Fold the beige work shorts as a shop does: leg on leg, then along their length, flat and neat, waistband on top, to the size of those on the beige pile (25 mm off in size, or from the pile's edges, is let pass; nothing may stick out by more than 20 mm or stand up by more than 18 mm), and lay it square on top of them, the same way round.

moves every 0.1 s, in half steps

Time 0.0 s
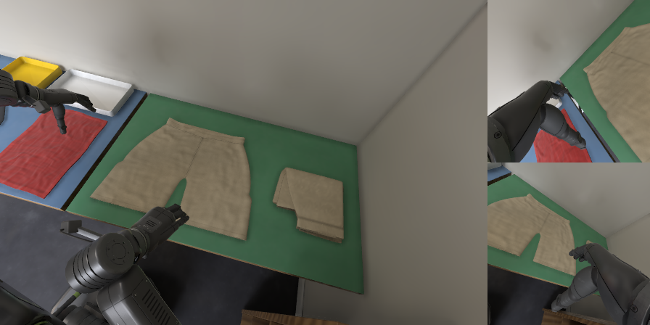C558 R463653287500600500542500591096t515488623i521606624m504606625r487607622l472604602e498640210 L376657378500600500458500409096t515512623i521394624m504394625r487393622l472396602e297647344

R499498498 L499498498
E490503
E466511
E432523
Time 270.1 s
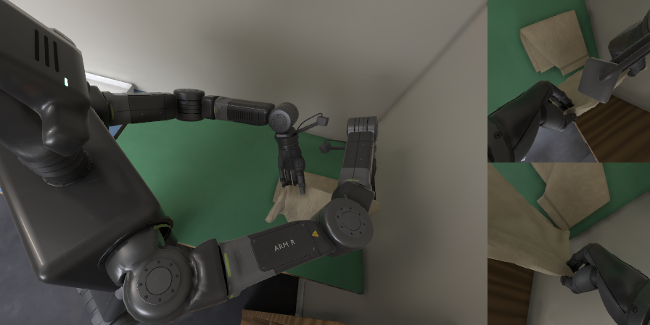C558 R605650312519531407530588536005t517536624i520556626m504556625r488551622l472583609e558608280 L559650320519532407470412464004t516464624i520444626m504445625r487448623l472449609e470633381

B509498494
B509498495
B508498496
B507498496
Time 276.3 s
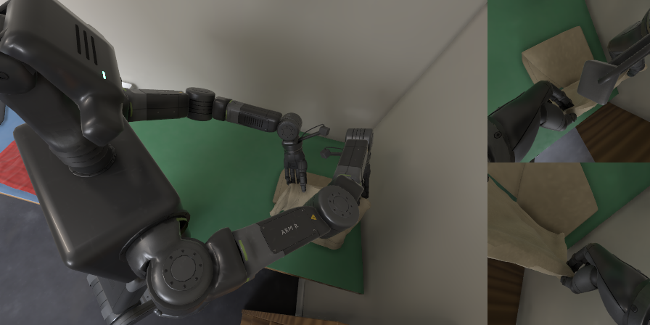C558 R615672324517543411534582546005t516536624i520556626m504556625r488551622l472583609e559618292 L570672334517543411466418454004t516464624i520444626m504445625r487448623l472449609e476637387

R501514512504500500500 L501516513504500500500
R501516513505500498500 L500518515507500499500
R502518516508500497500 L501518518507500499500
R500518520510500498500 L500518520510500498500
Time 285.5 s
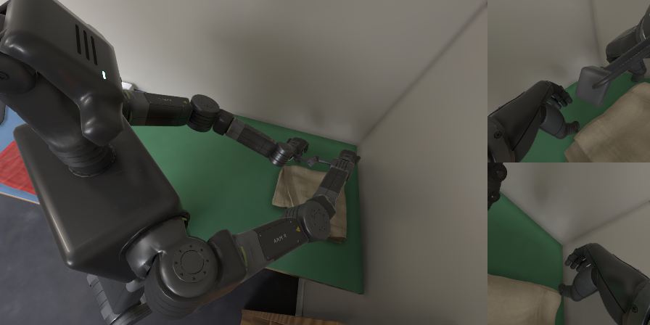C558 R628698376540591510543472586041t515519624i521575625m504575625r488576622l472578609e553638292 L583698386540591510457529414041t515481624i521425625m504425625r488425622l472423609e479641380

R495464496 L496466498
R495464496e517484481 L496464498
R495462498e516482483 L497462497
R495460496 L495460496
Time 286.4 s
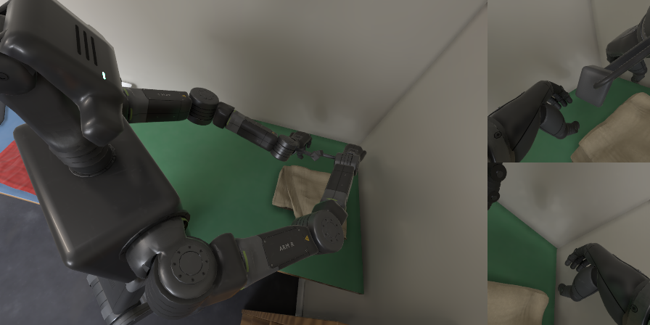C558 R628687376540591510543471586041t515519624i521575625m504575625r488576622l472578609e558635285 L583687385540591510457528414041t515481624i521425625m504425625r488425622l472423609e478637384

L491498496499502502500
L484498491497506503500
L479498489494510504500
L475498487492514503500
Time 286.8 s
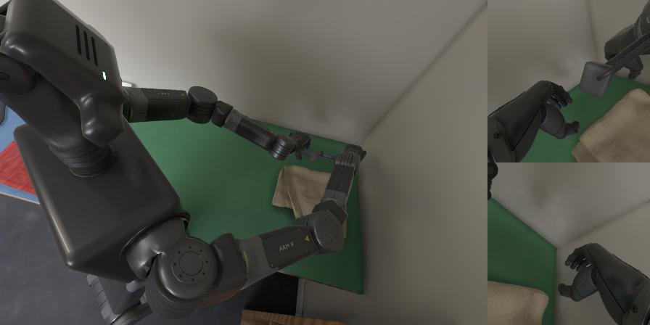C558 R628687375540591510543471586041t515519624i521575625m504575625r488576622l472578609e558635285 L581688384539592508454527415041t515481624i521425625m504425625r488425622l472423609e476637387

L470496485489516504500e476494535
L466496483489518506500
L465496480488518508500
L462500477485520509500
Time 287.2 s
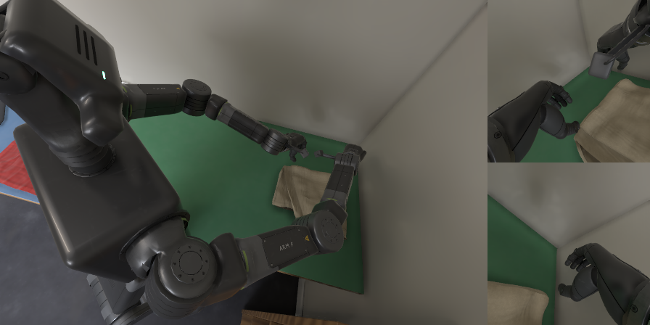C558 R628687376540591510543471586041t515519624i521575625m504575625r488576622l472578609e558635285 L574687379535593495443518420041t515481624i521425625m504425625r488425622l472423609e471636394

L462500477486520507500
L463498480486520507500
L463498480486520507500
L465498480488518508500
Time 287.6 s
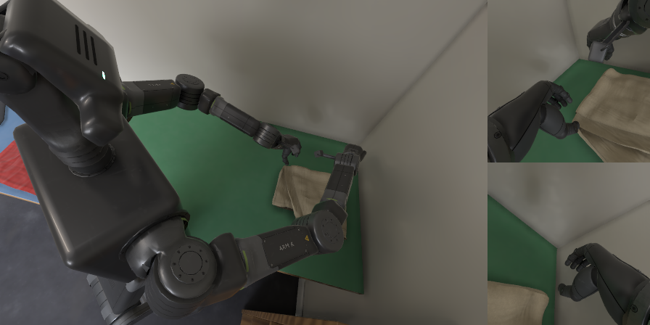C558 R628687376540591510543471586041t515519624i521575625m504575625r488576622l472578609e558635284 L567688374529594482431507428041t515481624i521425625m504425625r488425622l472423609e465637400

L469500482489516506500e482492521
L475498482491514505500
L479498489491512505500
R498496499 L482498490494510504500
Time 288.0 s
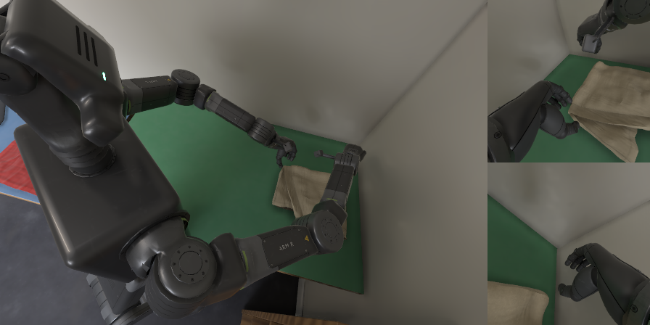C558 R628688376540591510543472586041t515519624i521575625m504575625r488576622l472578609e558635284 L562688371523594474425500434041t515481624i521425625m504425625r488425622l472423609e461635404

L489498495
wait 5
L498498499
hold
hold
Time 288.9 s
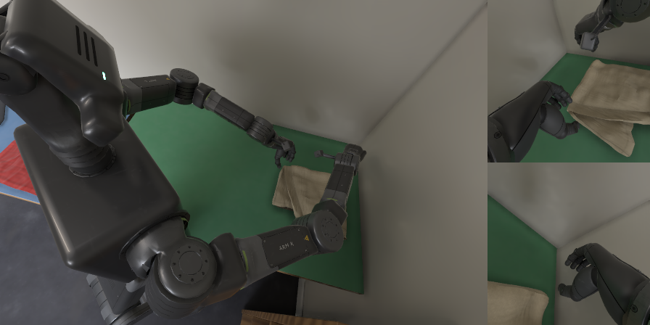C558 R628687376540591510543471586041t515519624i521575625m504575625r488576622l472578609e558635285 L561688370521593471423498437041t515481624i521425625m504425625r488425622l472423609e460635404

L491498492
L483498484503500499500
L474498475505500498500
L470500469505500498500
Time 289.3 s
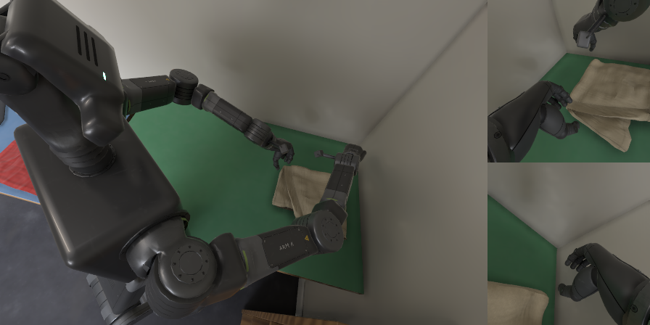C558 R628687376540591510543471586041t515519624i521575625m504575625r488576622l472578609e558635285 L558688367522594473423499437041t515481624i521425625m504425625r488425622l472423609e459636405

L463500464507498499500
L460500461507498499500e497508497
L457498457508498497500e497508497
L456500455508498497500e501510494
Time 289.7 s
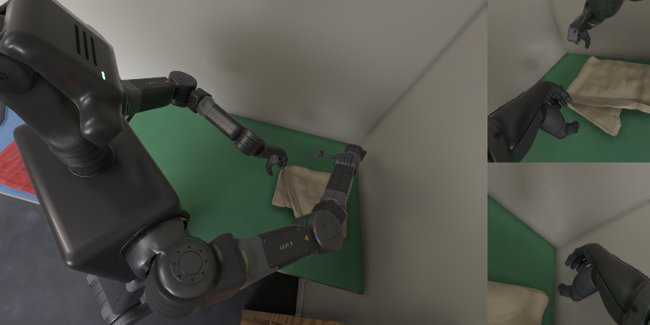C558 R628687376540591510543471586041t515519624i521575625m504575625r488576622l472578609e557634285 L551688359523595478423504436041t515481624i521425625m504425625r488425622l472423609e458638404

L456500455510498498500
L458500456509500500500
L462500462507500499500
L465500465505500498500
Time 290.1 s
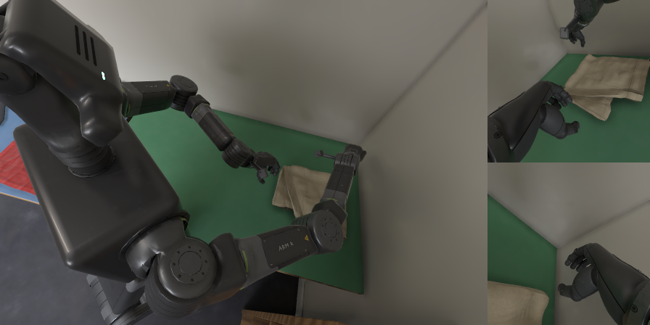C558 R628687376540591510543471586041t515519624i521575625m504575625r488576622l472578609e557635285 L543689351525595484424509435041t515481624i521425625m504425625r488425622l472423609e459642402

L473500473505500498500
L479498478504500500500
L488500488
hold
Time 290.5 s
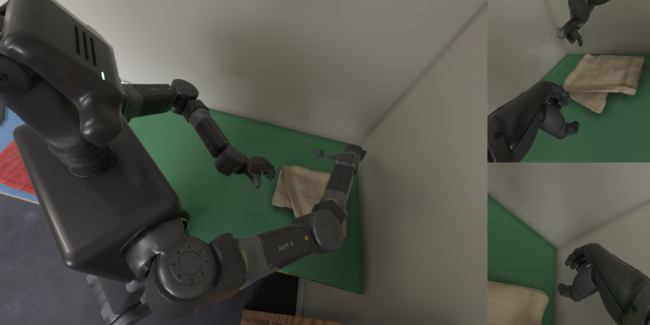C558 R628687376540591510543471586041t515519624i521575625m504575625r488576622l472578609e557635285 L539689347526596486424511436041t515481624i521425625m504425625r488425622l472423609e459644400

hold
hold
R495498496499500502500t500498500i500502500m500501500r500501500l500501500
R495500491498498504500t500497500i500503500m500502500r500502500l500502500
R495500487496498505500t500496500i500503500m500503500r500503500l500503500
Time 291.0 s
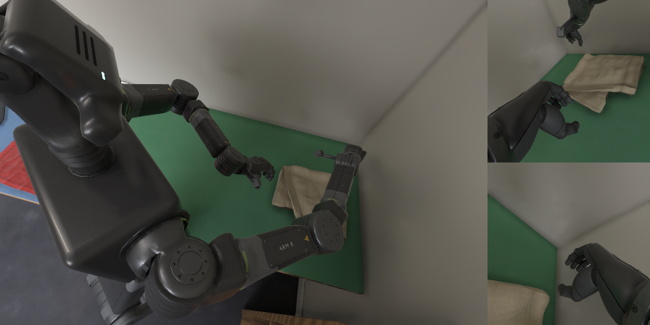C558 R628688375539591510543472586043t515518624i521576625m504576625r488576622l472578609e558635284 L539689347525596486424511436041t515481624i521425625m504425625r488425622l472423609e459644400

R496502485495498507500t500498500
R494502484494498508500t500496500i500504500m500504500r500504500l500504500
R495506482494498508500t500498500i500502500m500502500r500502500l500502500
R493506482494498508500t500494500i500506500m500506500r500506500l501505500
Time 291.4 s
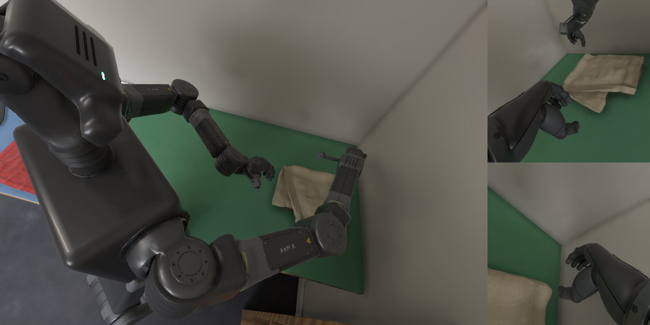C558 R627689372534594507543478588051t515514624i521580625m504580625r488580622l472583609e559634283 L539689347525596486424511436041t515481624i521425625m504425625r488425622l472423609e459644400

R494508478495498511500t500498500i500502500m500502500r500502500l501502500
R493506477495498511500t500493500i500507500m500506500r500507500l500506500
R493508475493500510500t501498500i500502500m500502500r500502500l500502500
R492510479493500510500t501493500i500507500m500507500r500507500l500503500
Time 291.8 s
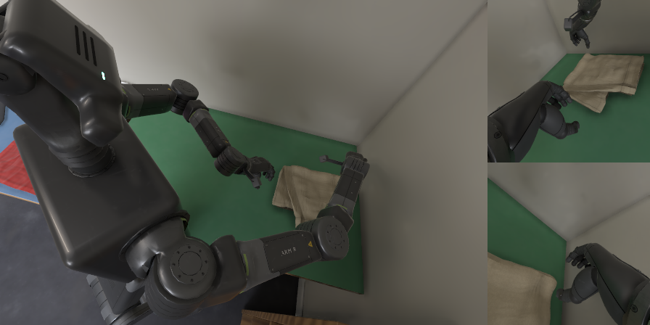C558 R626691367527596504543485589062t515508624i521586626m504585625r488586622l472589609e559634281 L539689347525596486424511436041t515481624i521425625m504425625r488425622l472423609e459644400

R490512478494500513500t500498500i500502500m500502500r500502500
R490514478494500513500t500493500i500507500m500507500r500507500l500506498
R490514478495500511500t500497500i500502500m500502500r500502500l500503499
R487514479493500510500t500493500i500507500m500507500r500507500l500507497
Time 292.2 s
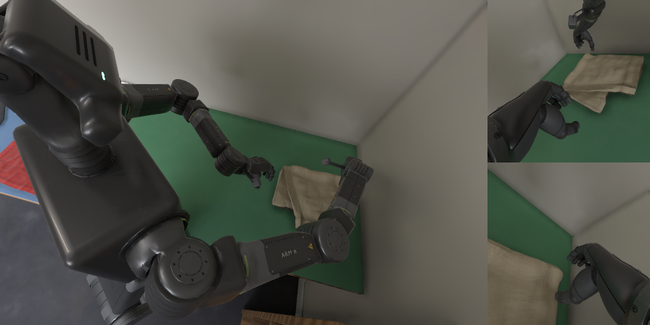C558 R624695363519598500544492589073t515503625i521591626m504591625r487592622l472592608e559634280 L539689347525596486424511436041t515481624i521425625m504425625r488425622l472423609e459644400

R486514481495500511500t500497500i500502500m500503500r500503500l500503499
R486512483496500509500t500493500i500507500m500508500r500507500l500507497
R488512484496502509500t500497500i499503500m500503500r500503500l500503499
R487512485495502507500t500493500i499507500m500507500r500507500l500506497
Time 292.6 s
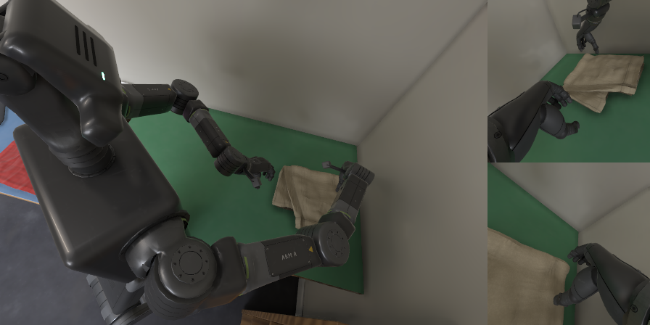C558 R622698359513599497545497589085t515497625i522597626m504597626r487597622l472597606e560635278 L539689347525596486424511436041t515481624i521425625m504425625r488425622l472423609e459644400

R486512487497500507500t500497500i500503500m500503500r500503500l500503499
R485512489497500507500t500494499i500506499m500507500r500507500l500505497
R487510490498500505500t500497499i500502499m500504500r500504500l500502499
R490508493498500504500t500496499i500506498m500505500r500505500l499504498
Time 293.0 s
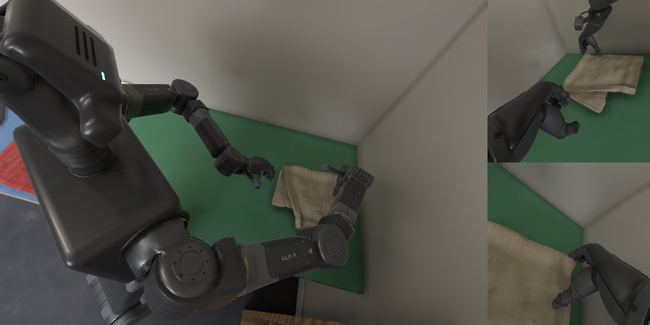C558 R620701357507600494545502589096t515491624i521601626m504603626r487604622l473600604e559636277 L539689347525596486424511436041t515481624i521425625m504425625r488425622l472423609e459644400

R492504494498500504500t500497499l499504498
R495500498
hold
hold
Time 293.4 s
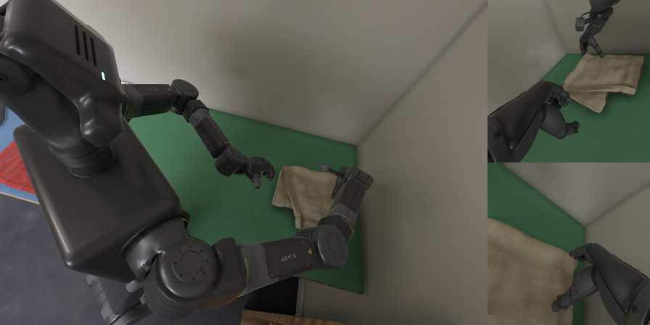C558 R619702356505600493545504589096t515488623i521604625m503607626r487607622l472604602e559636277 L539689347525596486424511436041t515481624i521425625m504425625r488425622l472423609e459644400

hold
R496500500
R496504500
R496508498
R498508499
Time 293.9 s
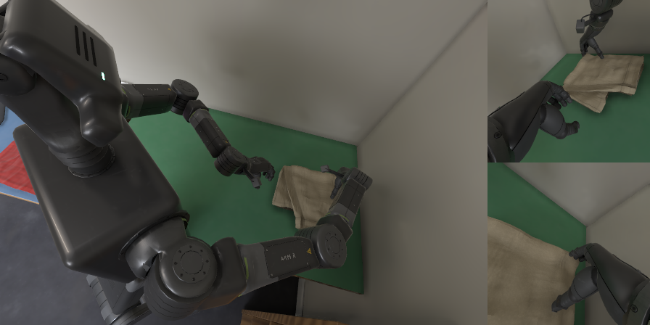C558 R619704355505600493545504589096t515487623i521604625m503607626r487607622l472604602e559637277 L539689347525596486424511436041t515481624i521425625m504425625r488425622l472423609e459644400

R498510499
R497510501
R496510500
R496508498
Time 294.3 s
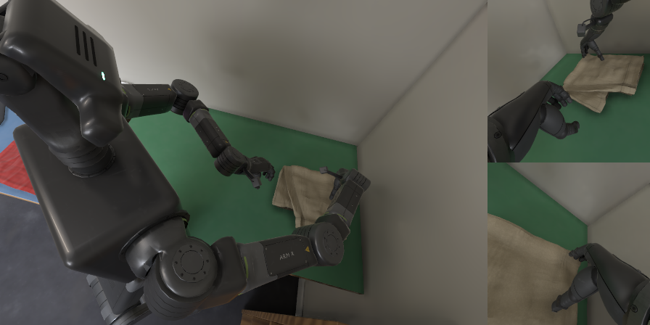C558 R619706356505600493545504589096t515487623i521604625m503607626r487607622l472604602e558638279 L539689347525596486424511436041t515481624i521425625m504425625r488425622l472423609e459644400

R496508498
R497510501
R497510501
R497510501
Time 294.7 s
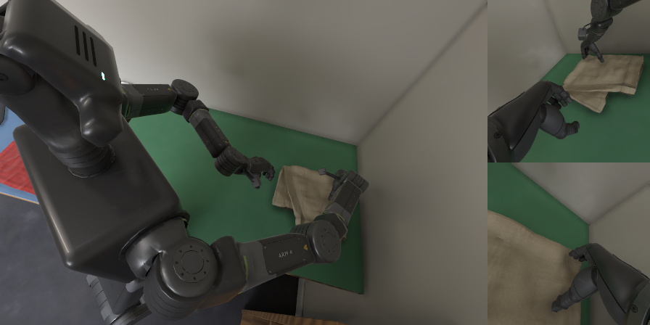C558 R619709356505600493545504589096t515487623i521604625m503607626r487607622l472604602e557639280 L539689347525596486424511436041t515481624i521425625m504425625r488425622l472423609e459644400

R498508499
R496508498
R496508498
R496510500
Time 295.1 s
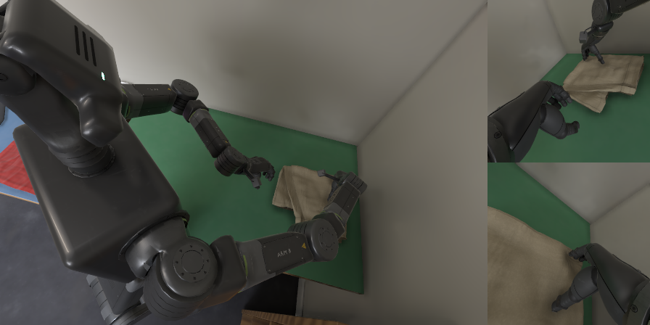C558 R619711355505600494545503589096t515487623i521604625m503607626r487607622l472604602e556640281 L539689347525596486424511436041t515481624i521425625m504425625r488425622l472423609e459644400

R497510501
R497510501m501500499
R496510498498502499500i500502499
Rt501501500
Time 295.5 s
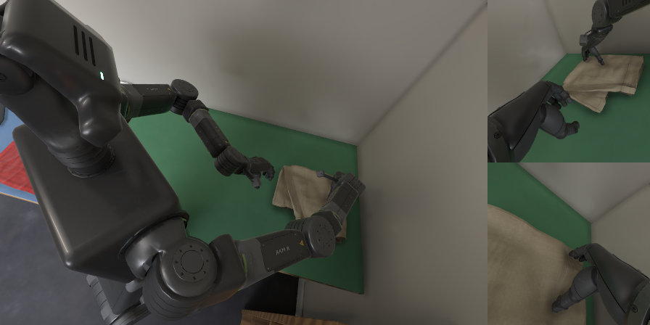C558 R619713356505600494546503589096t514487623i521604625m504607625r487607622l472604602e555640284 L538689347525596486424511436041t515481624i521425625m504425625r488425622l472423609e459644400

R498496499500500500500m500499500
Ri500504499
Rm500499501
R496500498
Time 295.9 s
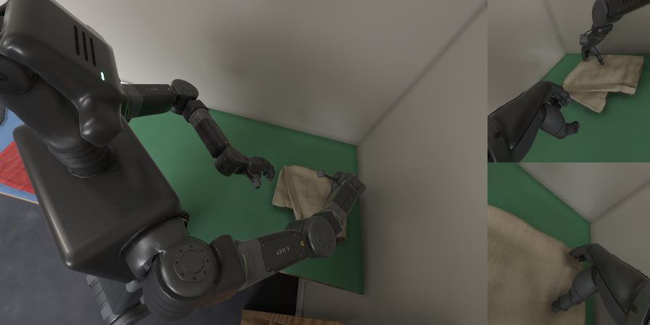C558 R619713356505600494546503589096t515487622i521606624m504606625r487607622l472604602e555640283 L539689347525596486424511436041t515481624i521425625m504425625r488425622l472423609e459644400

Rt501502501i501502499
hold
hold
Rt501502500
Ri500499501
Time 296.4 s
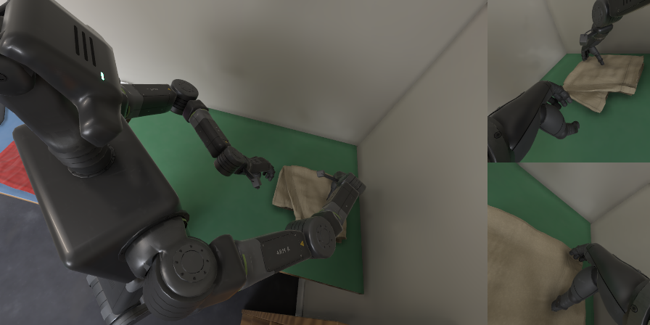C558 R619713356505600494546503589096t515488623i521608623m504606625r487607622l472604602e555640283 L539689347525596486424511436041t515481624i521425625m504425625r488425622l472423609e459644400

hold
Rt501502500
Ri500499500
Rt500503500i500499500
Ri500499500
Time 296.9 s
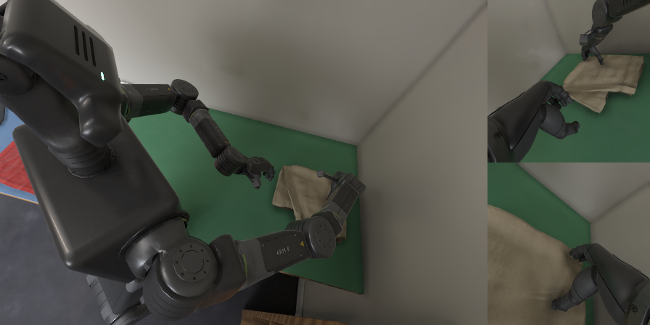C558 R619713356505600494546503589096t516490623i521606624m504606625r487607622l472604602e555640283 L539689347525596486424511436041t515481624i521425625m504425625r488425622l472423609e459644400

hold
Rt500502501i500499500
hold
Ri500497501
Rt500501500i500496501
Ri500494502
Ri500494502m500501500
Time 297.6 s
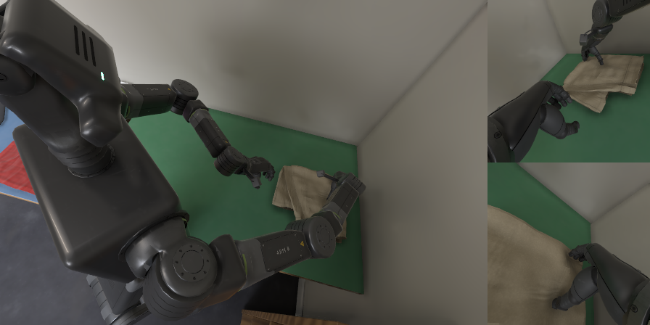C558 R619713356505600494546503589096t516491623i521603624m504606625r487607622l472604602e555640283 L539689347525596486424511436041t515481624i521425625m504425625r488425622l472423609e459644400

R496496498498500499500i500494502
R496490498i500494501
R496480498i500494501
R496472498498500499500
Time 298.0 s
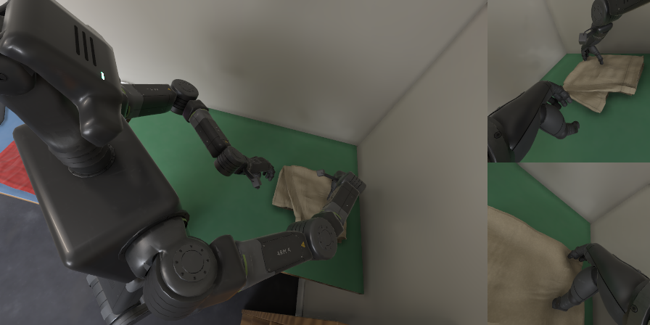C558 R619711356505600493546504589095t516492623i521597626m504607625r487607622l472604602e556640282 L539689347525596486424511436041t515481624i521425625m504425625r488425622l472423609e459644400

R496468498t500498501i500500501
R494466499497500501500t499496500i500508499
R493468501496500500500i500509498
R488470503496500500500i500507498
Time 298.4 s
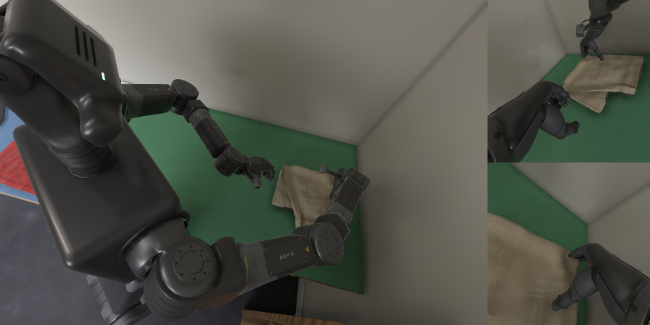C558 R618705356506599491546505589096t515489623i521602625m504607625r487607622l472604602e558638279 L539689347525596486424511436041t515481624i521425625m504425625r488425622l472423609e459644400

R483474504494500499500t500499500
R478474506494502499500
R470476509491502500500
R463478510491502500500
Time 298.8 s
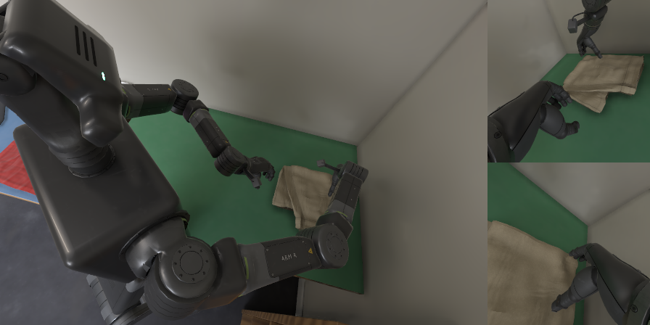C558 R614701356505599486546510588096t515488623i521605624m504607625r487607622l472604602e560636277 L539689347525596486424511436041t515481624i521425625m504425625r488425622l472423609e459644400

R460482511491502500500
R458484510489502500500
R458488510489502500500
R458490510491502500500
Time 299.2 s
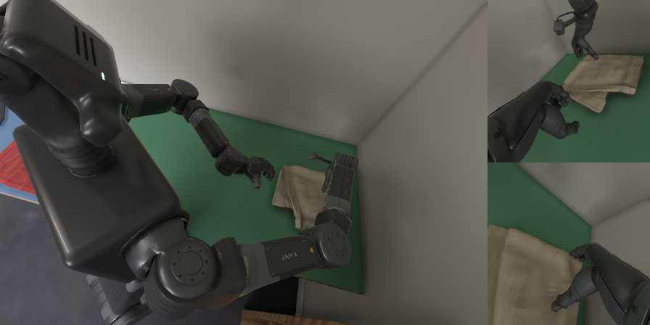C558 R608698358505598480548515587096t515488623i521605624m504607625r487607622l472604602e560635277 L539689347525596486424511436041t515481624i521425625m504425625r488425622l472423609e459644400

R461492509491502500500
R467494510
R475496507496500500500
hold
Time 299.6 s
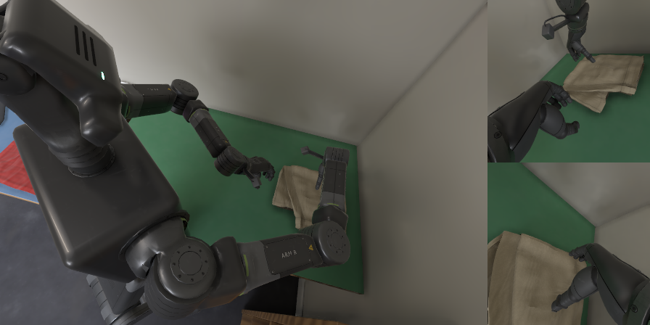C558 R601697360505597475549519585096t515488623i521605624m504607625r487607622l472604602e560634278 L539689347525596486424511436041t515481624i521425625m504425625r488425622l472423609e459644400

hold
R497498501
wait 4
R498498499
hold
hold
R498498499
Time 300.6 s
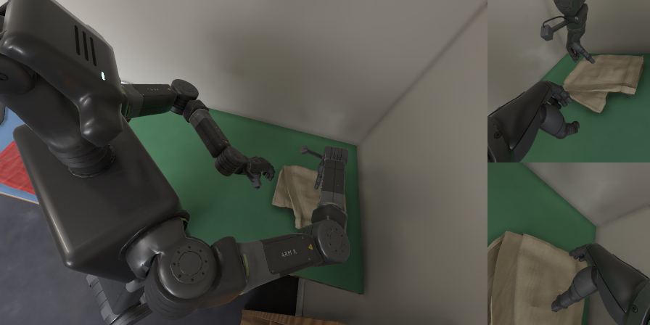C558 R600697360505597475548520585096t515488623i521605624m504607625r487607622l472604602e560635279 L539689347525596486424511436041t515481624i521425625m504425625r488425622l472423609e459644400

R501500498
R503504497
R505506498
R507506499
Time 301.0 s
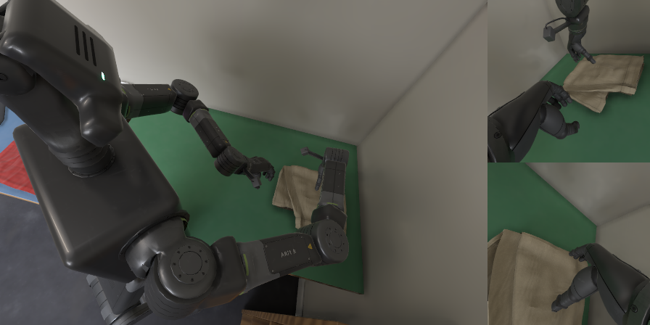C558 R601699360505597474548520585096t515488623i521605624m504607625r487607622l472604602e559635279 L539689347525596486424511436041t515481624i521425625m504425625r488425622l472423609e459644400

R507504499
R505506498
R503508499
R503508499
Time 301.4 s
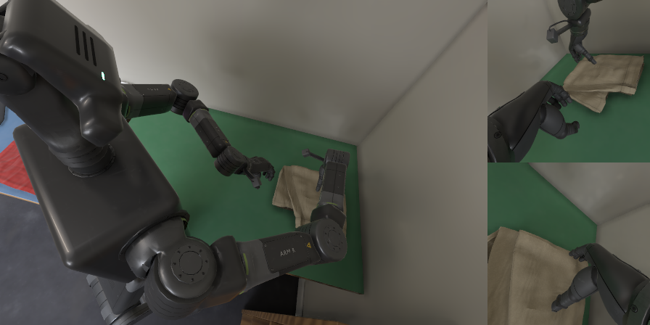C558 R602700360505597474548520585096t515488623i521605624m504607625r487607622l472604602e559635280 L539689347525596486424511436041t515481624i521425625m504425625r488425622l472423609e459644400

R500508500
R497508501
R496510500
R498510499
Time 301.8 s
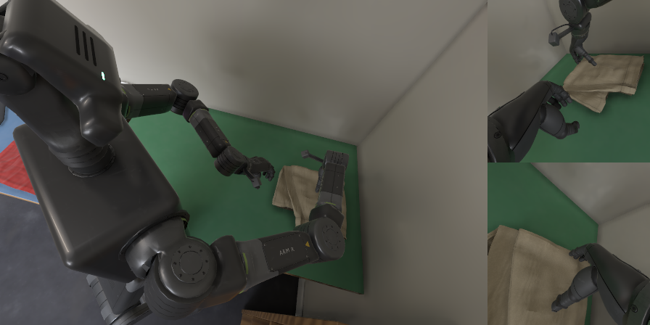C558 R603703360505597475548520585096t515488623i521605624m504607625r487607622l472604602e558636281 L539689347525596486424511436041t515481624i521425625m504425625r488425622l472423609e459644400

R498510499
R498510499e499498506
R496510498
R498508499
